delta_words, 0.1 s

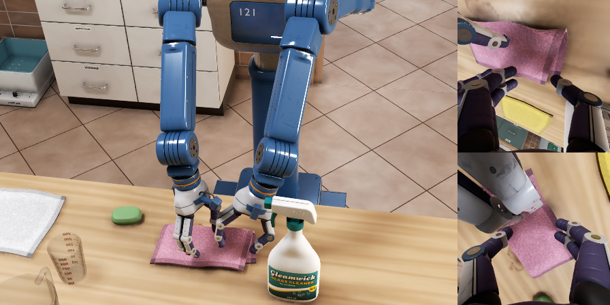R -105 1066 941, 16 97 -18, -59 -5 -81, 69, tips 0 -43 146, 12 43 147, -12 43 147. L -28 1061 920, -36 92 -14, 93 34 -13, 54, tips 0 37 145, 12 -35 147, -12 -35 147. Camera 1113, -3 66 75, 100 5 0

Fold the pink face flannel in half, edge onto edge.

R right 3 down 11 tipaway 0 open 1t500500500i500500500m500500500 L left 2 down 11 near 1 tipnear 1 cw 2t500500500i500499500m500499500
